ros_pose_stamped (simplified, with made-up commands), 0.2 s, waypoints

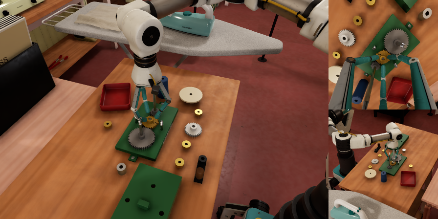R 563 -23 58, 0 0 -100, 96 27 0, 30, tips 0 -22 200, 19 10 199, -19 11 199. Camera 286 424 598, 32 -64 -70, -90 -44 -1
pose: {position: {x: 0.5633, y: -0.0230, z: 0.0575}, orientation: {x: 0.603, y: 0.798, z: 0.001, w: 0.001}}
gripper: {position: 0.0305}
thumb: {thumb_x: 0.0000, thumb_y: -0.0217, thumb_z: 0.1996}
index: {index_x: 0.0186, index_y: 0.0104, index_z: 0.1992}
middle: {middle_x: -0.0190, middle_y: 0.0109, middle_z: 0.1994}

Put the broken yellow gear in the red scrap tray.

pose: {position: {x: 0.5630, y: -0.0230, z: 0.0397}, orientation: {x: 0.603, y: 0.797, z: 0.000, w: 0.000}}
gripper: {position: 0.0311}
thumb: {thumb_x: 0.0000, thumb_y: -0.0220, thumb_z: 0.1998}
index: {index_x: 0.0189, index_y: 0.0106, index_z: 0.1993}
middle: {middle_x: -0.0192, middle_y: 0.0112, middle_z: 0.1995}
